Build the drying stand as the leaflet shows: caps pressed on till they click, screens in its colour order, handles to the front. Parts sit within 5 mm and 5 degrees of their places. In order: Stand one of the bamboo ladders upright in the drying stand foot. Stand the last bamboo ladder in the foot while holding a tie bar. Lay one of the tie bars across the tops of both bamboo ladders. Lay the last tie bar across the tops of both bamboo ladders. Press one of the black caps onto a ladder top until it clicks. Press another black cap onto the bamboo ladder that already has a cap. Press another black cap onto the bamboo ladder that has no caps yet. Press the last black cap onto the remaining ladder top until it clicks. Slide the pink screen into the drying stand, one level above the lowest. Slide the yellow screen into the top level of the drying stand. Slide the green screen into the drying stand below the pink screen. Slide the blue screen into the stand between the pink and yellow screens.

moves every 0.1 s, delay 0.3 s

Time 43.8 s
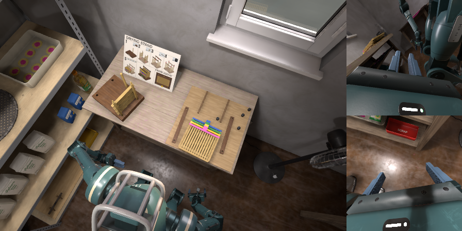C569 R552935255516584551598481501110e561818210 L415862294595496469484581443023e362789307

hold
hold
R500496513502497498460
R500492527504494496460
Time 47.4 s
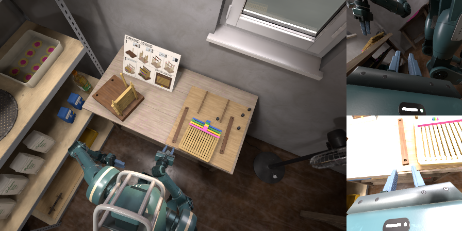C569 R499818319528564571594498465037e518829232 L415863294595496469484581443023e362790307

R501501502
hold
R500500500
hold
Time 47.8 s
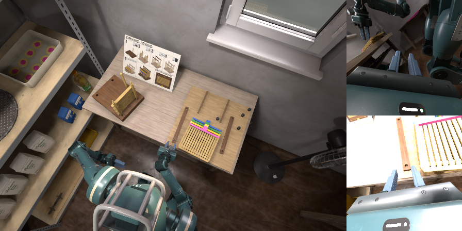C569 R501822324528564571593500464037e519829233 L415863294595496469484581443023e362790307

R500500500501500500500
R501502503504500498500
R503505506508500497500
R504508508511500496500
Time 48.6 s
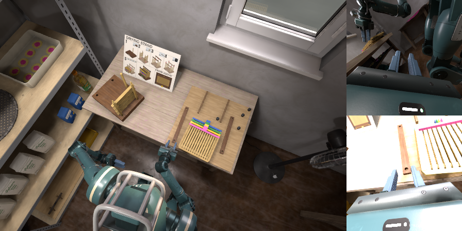C569 R502824327531554579593500464037e521829230 L415863294595496469484581443023e362790307

R503507507510500497500
R503506507508500497500
R503507506508500497500
R503506505508501497500
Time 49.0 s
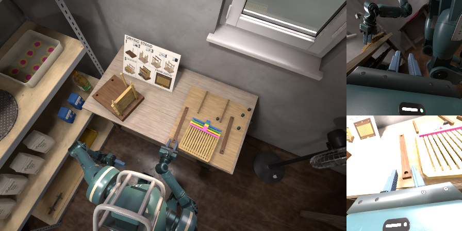C569 R504827331534537587593500464037e526830225 L415863294595496469484581443023e362790307

R503507505508500497500
R502505506508500497500
R503505505507500497500
R501503503504500498500
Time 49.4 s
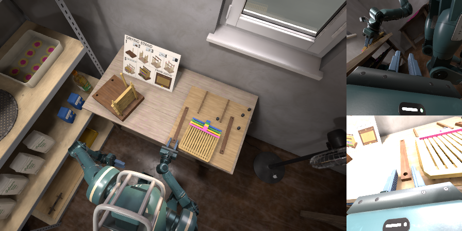C569 R505830333536525590593500463037e527830223 L415863294595496469484581443023e362790307

hold
hold
R500500500500500500463
hold
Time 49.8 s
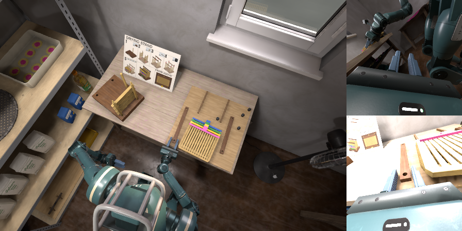C569 R506831335536518591593499463037e528830223 L415863294595496469484581443023e362790307

hold
hold
hold
hold
hold
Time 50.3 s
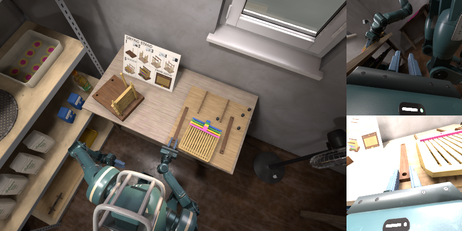C569 R506831335536518591593499463026e528830223 L415863294595496469484581443023e362790307

hold
R497487490
R492475480501498500500
R483475470502492500500
R477484466503486500500
R474491465504482501500
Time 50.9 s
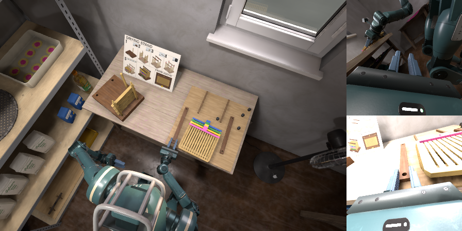C569 R504826331535518592593499464025e528831221 L415863294595496469484581443023e362790307

R475496466504480501500
R478499468503479501500
R480500468502479501500
R483500467501479501500
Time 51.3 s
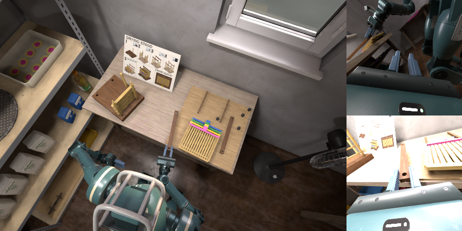C569 R494822317512514598599501487025e537830210 L415863294595496469484581443023e362790307

R486501467501480500500
R491502469500480500500
R495504470499480500500
R501505471497480500500
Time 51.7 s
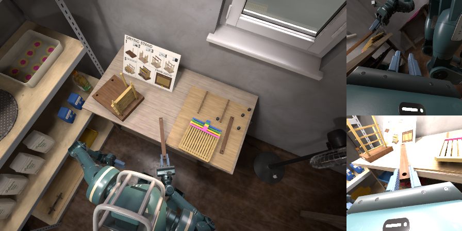C569 R487822303483512598598502517025e552823200 L415863294595496469484581443023e362790307

R506506472496480500500
R513508475494480499500
R520510476493481498500
R529513479491482497500
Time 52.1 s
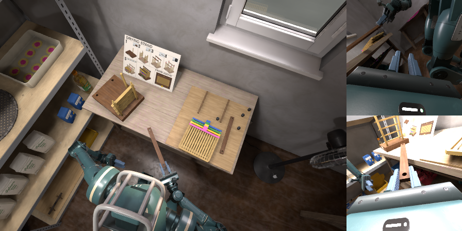C569 R486823292459515590591503542025e564814196 L415863294595496469484581443023e362790307

R536517482489484495500
R544523489488489494500
R549529496487494492500
R548535505487500491500
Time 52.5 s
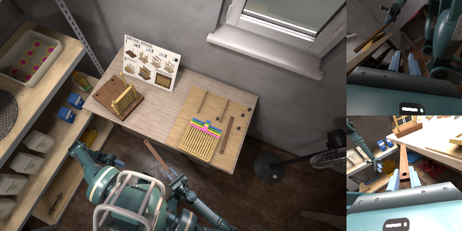C569 R497829282435529571575507566025e583790193 L415863294595496469484581443023e362790307

R546537513488506489500
R539535517491510490500
R533530518494512491500
R523522514496510493500e502494523
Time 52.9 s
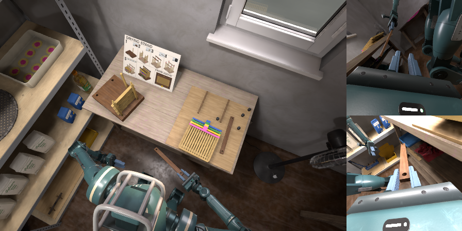C569 R517842283439549563575510565025e589776199 L415863294595496469484581443023e362790307

R515514510497507495500e502493520
R507506506499504497500e501496511
R502503502
hold
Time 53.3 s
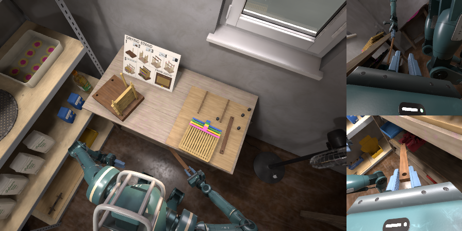C569 R528851289454559566584506553025e590773208 L415863294595496469484581443023e362789307

hold
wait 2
R499499500
hold
hold
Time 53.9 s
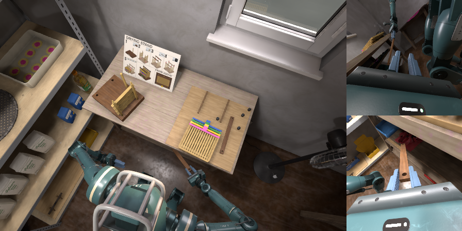C569 R528852290455559567585505552025e590773209 L415863294595496469484581443023e362790307

hold
R500501501 L500501500
R500503501e500504500 L500504500e500504500
R500507500e500508500 L500508500e500508500
R499512500e500512499 L500512500e499512500
R500515500e500517499 L500515500e499515500
R500519500e500520499 L500519500e499519500
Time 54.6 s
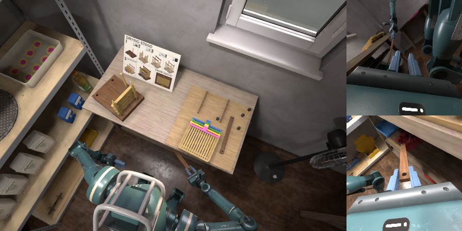C569 R528853290455559567585505552025e590773209 L415864294595496469484581443023e362790307

R500523500e500523499 L500523500e501523500
R500526500e499527499 L500527500e503527499
R500527500e499527498 L500527500e503527499
R500523500e499524499 L500524500e501524500
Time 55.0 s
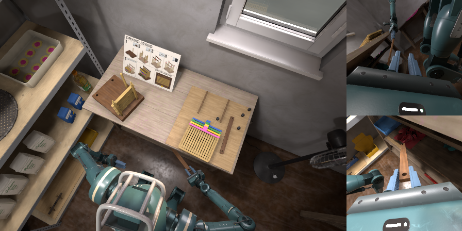C569 R528862290455559567585505552025e590782209 L415872294595496469484581443023e362799307

R500522500e500523499 L500522500e500522500
R500522500e500522499 L500522500e500522500
R500521500e500521499 L500520500e500520500
R500519500e500520499 L500519500e500519500
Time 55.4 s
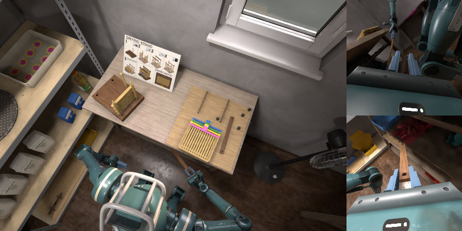C569 R528872290455559567585505552025e590793209 L415883294595496469484581443023e363810307

R500518500e500519499 L500519500e500519500
R500519500e500519499 L500519500e500519500
R500518500e500518500 L500518500e499518500
R500518500e500518500 L500518500e499518500
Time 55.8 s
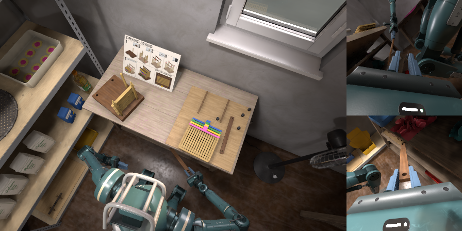C569 R528881290455559567585505552025e590801209 L415891294595496469484581443023e363818307

R500518500e500519499 L500519501e500519501
R500520500e500521499 L500520500e500520501
R500522500e500522499 L500522500e500522500
R500522500e500523499 L500522500e500522500
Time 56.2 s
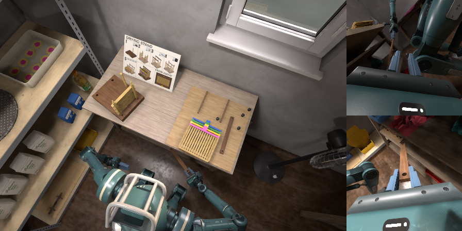C569 R528889290455559567585505552025e590809209 L415899294595496469484581443023e363826307

R500520500e500521499 L500521500e499521500
R500521500e500522499 L500521500e499521500
R500523500e500523499 L500523499e500523500
R500523500e500523499 L500523500e501523500
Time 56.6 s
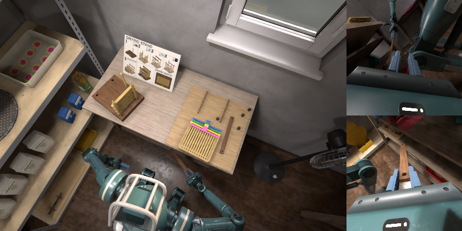C569 R528898290455559567585505552025e590818209 L415908294595496469484581443023e363835307

R500521500e500521499 L500522500e500522500
R499520500e500521499 L500521500e499521500
R500520500e500521499 L500521500e499521500
R500522500e500523499 L500522500e500522500
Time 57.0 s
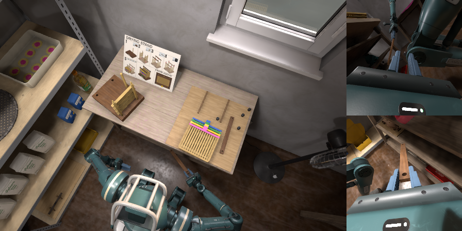C569 R528906290455559567585505552025e590825209 L415916294595496469484581443023e363842307

R500523500e500523499 L500523500e500523500
R500522500e500523500 L500522500e500522500
R500521500e500522499 L500521500e500521500
R500520500e500521499 L500521500e500520500
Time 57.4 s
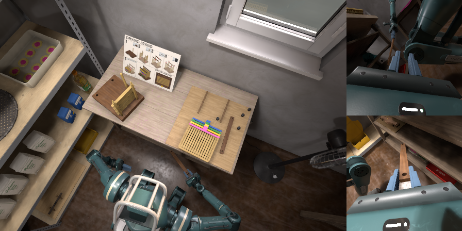C569 R528916290455559567585505552025e590836209 L415927294595496469484581443023e363854307

R500521500e500522499 L500522500e500521500
R500520500e500520500 L500520500e499520500
R500517500e501517500 L500516500e497516501
R500513500e501514500 L500513500e496513501
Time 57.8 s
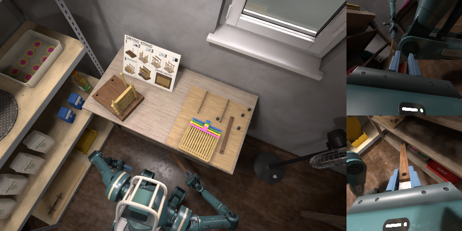C569 R528925290455559567585505552025e590845209 L415936294595496469484581443023e363862307

R500508500 L500509500e498509500
hold
hold
L500501500
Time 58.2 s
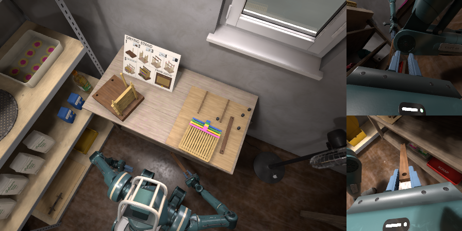C569 R528931290455559567585505552025e590851209 L415941294595496469484581443023e362868307

hold
hold
R509490502502504500500
R519480506503509500500
R526476513505513500500
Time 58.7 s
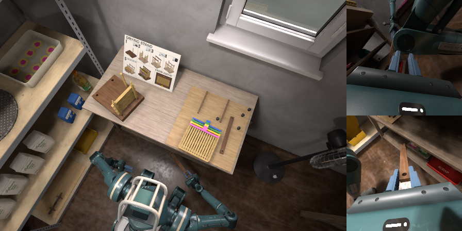C569 R528931290455559567585505552025e590851209 L415941294595496469484581443023e362868307

R527479519506515500500
R526487527508517499500
R523497533509517499500
R518510538510516498500
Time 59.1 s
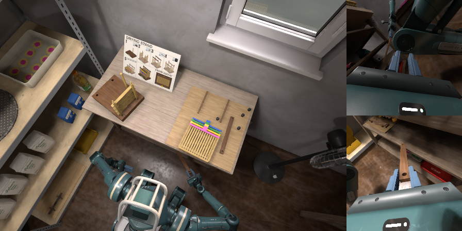C569 R536923293465556575591503540025e591848205 L415941294595496469484581443023e362868307

R514518542511515497500
R509524545511515497500
R506526546510514497500
R502526546510514498500
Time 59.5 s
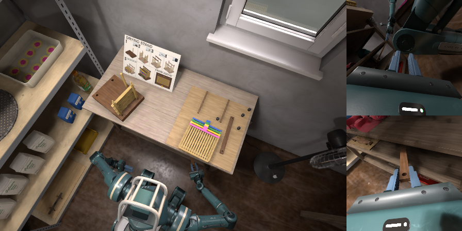C569 R546925310488544589599496515025e589857212 L415941294595496469484581443023e362868307

R500524547509514498500
R497521545508514499500
R494519546508514500500
R491517545507514501500
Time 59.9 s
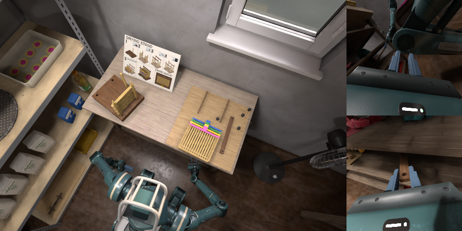C569 R548934326506532594600493496025e581870224 L415941294595496469484581443023e362868307

R489514544506514501500
R489511542506514502500
R487509539505513502500
R489506529503510502500e454506529
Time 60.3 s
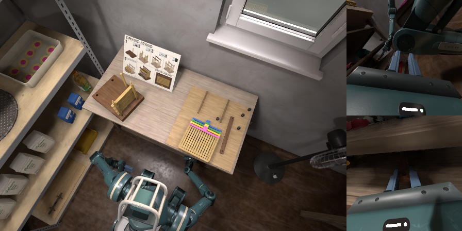C569 R545942347527522594596495473025e560886243 L415941294595496469484581443023e362868307

R491504519502506501500e467499523
R496501512502503501500
R497500507
R499500503500501500500
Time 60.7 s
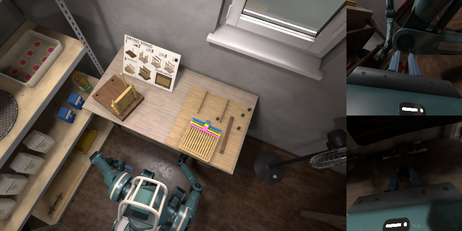C569 R541945358540518590591499459025e543890253 L415942294595496469484581443023e362868307

hold
hold
hold
R501500502497499501500
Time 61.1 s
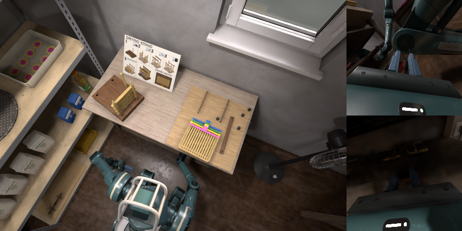C569 R540945361542517589590500457025e538889256 L415941294595496469484581443023e362868307

R502500504494499503500
R503502506492500504500
R501504506493501503500
R493503508496505502500
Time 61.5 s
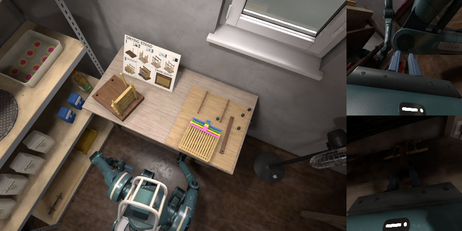C569 R541945361541520589591500458025e538889257 L415941294595496469484581443023e362868307

R487500508499510501500e465503510
R492499501500511500500e471506505
R508501489500510500500e495505497
R525501479
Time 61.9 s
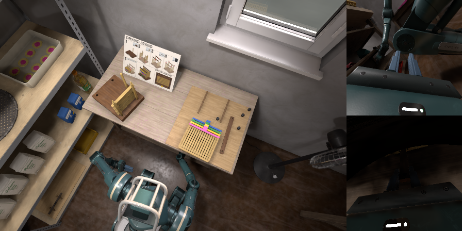C569 R538946365546530584588501452025e533888260 L415942294595496469484581443023e362868307

R532500473
R537501471500498499500
R536501472500495499500e546497471
R534501477500491500500
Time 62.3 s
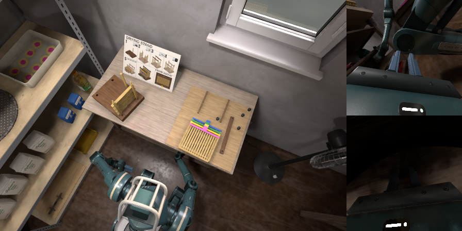C569 R544947359553530580583501445025e534890257 L415942294595496469484581443023e362868307

R532500481500487500500
R530500485500485500500
R529500487500485500500
R529500490500485500500
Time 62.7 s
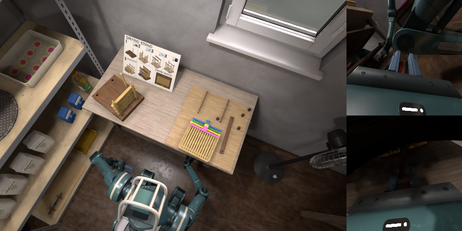C569 R560947348541530586590500457025e558888242 L415941294595496469484581443023e362868307

R526501491500484500500
R512501494500484500500
R496501497500485500500
R484501499499484500500
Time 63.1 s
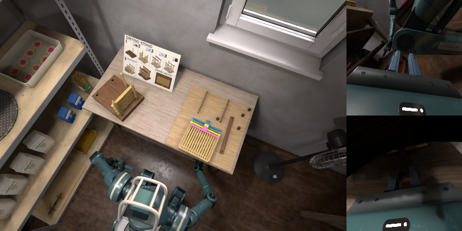C569 R570946344523529593597500476025e567884236 L415942294595496469484581443023e362868307

R481501499499484500500
R480501499499484500500
R479501497499484500500
R480501496499484500500
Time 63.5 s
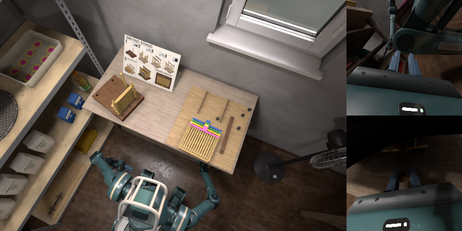C569 R568946342501529596600500499025e571880234 L415941294595496469484581443023e362868307

R480501495499484500500
R482500494499484500500
R481500492499484500500
R480500490499484500500
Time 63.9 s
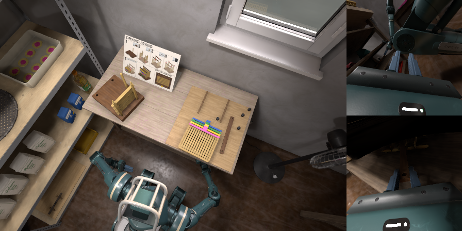C569 R559946341477529593597500524025e572875240 L415942294595496469484581443023e362868307

R476501487499484500500
R479500488499486500500
R484501489499490499500
R491500494500494499500
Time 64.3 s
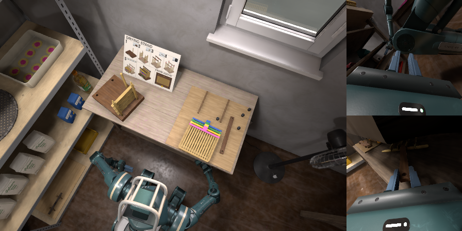C569 R550946337455529585588501547025e571872244 L415942294595496469484581443023e362868307

R495501496500496500500
hold
hold
hold
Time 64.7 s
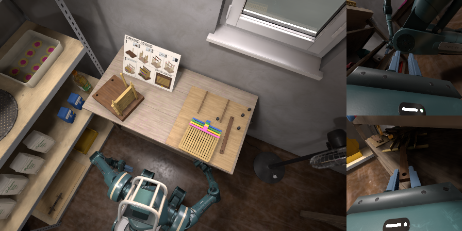C569 R545947334447529580583500555025e571871245 L415942294595496469484581443023e362868307

hold
R500499499503500502500 L503502502505500501513
R501497496507500505500 L507504505510499501500
R506494483507500505500 L511505509514499501500
R512492467505499504500 L513507511517499502500
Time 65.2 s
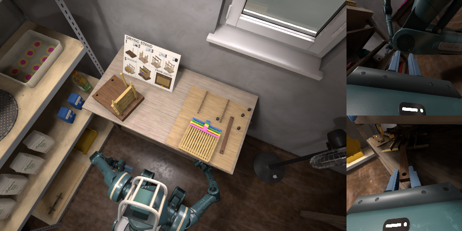C569 R545947333446528579583501556025e571871245 L415942294595498469484582445027e362868307

R518491454 L514507513519499503500
R520491448 L515508514520498502500
R521490448499500499500 L516508516520498502500
R522489448499499498500e522481456 L517508517519499502500
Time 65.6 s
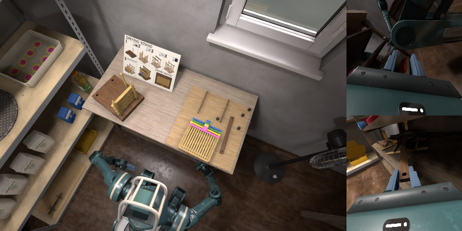C569 R550944321444519581582501557025e576871236 L420944298595507471482592465036e361866308

R523488449498499498500e518480457 L518507519519499503500
R524489448498499498500e514480456 L518507520520498503500
R525488449497499497500e511478457 L518507521520498503500
R526489449496499496500 L519508522520498502500
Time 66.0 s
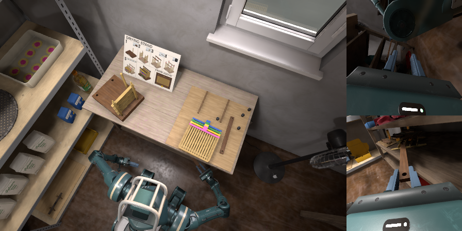C569 R558940302445522580582500557025e584865222 L426947304596516475481597488036e361865309

R526488451496499495500e505477459 L520507522519499502500
R527488451495498494500e502477460 L520507522519499502500
R527488451494498495500e498478459 L520506524519498503500
R526487451493498496500e495479460 L520506524519498503500
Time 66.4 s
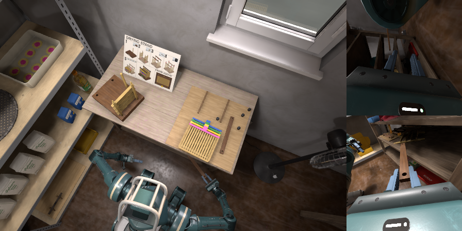C569 R568935281445529578582498558025e589856204 L434950313595525484477596516036e362865310

R524487449492497497500 L520505524520498502500
R522486448491497497500 L520505524520499502500
R518487450490497499500 L519504523519498503500
R515488452490496500500 L520502523520498503500
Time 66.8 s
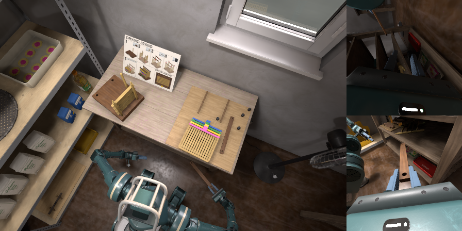C569 R580930257445542572579499561025e588844183 L444953324595532495473585544036e364867311

R511491461491496501500 L519502523520498502500
R507493472493497501500 L519501522519499502500
R503496485 L519500523519498502500
L519499522520498502500
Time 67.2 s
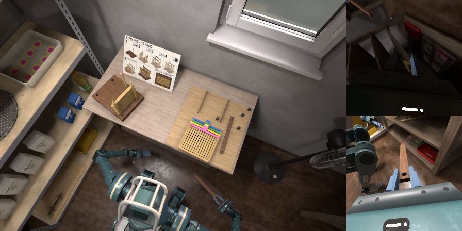C569 R586925238442552563576507564025e584838172 L452954334593535507469569566036e367870311

L519499522520498502500
L519498522520499503500e509511500
L519497522520499503500e510511499
L519496522520498502500e510513497
